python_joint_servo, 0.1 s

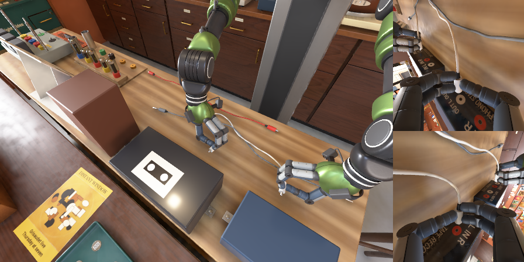R joints -16 8 71 2 -64 -63, 546 3 47, 29 70 -65, -1 68 73, 4, tips 0 -10 126, 12 11 131, -12 11 131. L joints 11 5 73 9 -66 -91, 546 195 48, 32 -69 -65, 0 68 -73, 4, tips 0 10 127, 12 -11 131, -12 -11 131. Torso joints 826. Base. Camera 791 149 500, -46 -41 -79, -60 80 -6
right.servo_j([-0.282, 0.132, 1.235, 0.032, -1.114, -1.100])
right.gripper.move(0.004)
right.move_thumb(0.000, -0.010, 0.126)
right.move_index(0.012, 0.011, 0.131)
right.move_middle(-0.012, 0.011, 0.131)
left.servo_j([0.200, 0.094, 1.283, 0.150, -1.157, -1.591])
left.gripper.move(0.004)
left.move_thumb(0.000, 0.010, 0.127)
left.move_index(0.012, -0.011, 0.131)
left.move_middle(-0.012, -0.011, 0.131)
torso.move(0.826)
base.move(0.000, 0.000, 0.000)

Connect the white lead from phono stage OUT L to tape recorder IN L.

right.servo_j([-0.318, 0.242, 1.079, 0.051, -1.105, -1.219])
right.gripper.move(0.000)
right.move_thumb(0.000, 0.002, 0.118)
right.move_index(0.012, -0.002, 0.123)
right.move_middle(-0.012, -0.002, 0.123)
left.servo_j([0.207, 0.190, 1.149, 0.160, -1.169, -1.760])
left.gripper.move(0.000)
left.move_thumb(0.000, -0.001, 0.121)
left.move_index(0.012, 0.002, 0.122)
left.move_middle(-0.012, 0.002, 0.123)
